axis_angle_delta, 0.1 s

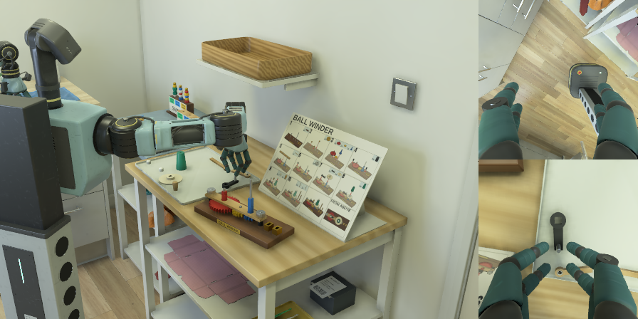R 502 -394 857, 0 -1 -100, 40 92 0, 24, tips 19 -21 131, 19 20 131, -19 20 131, -19 -20 131. L 302 370 1046, 0 0 -100, 0 -100 0, 112, tips 19 66 131, 19 -66 131, -19 -66 131, -19 66 131. Base. Camera -1065 -976 1620, 86 31 -40, 34 -94 0

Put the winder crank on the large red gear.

right position: -0.2 0.1 -0.8; gripper: 2.4; thumb: 0.0 0.0 0.0; index: 0.0 0.0 0.0; middle: 0.0 0.0 0.0; ring: 0.0 0.0 0.0
left position: 0.0 0.0 0.0
base: 0.0 0.0 0.0
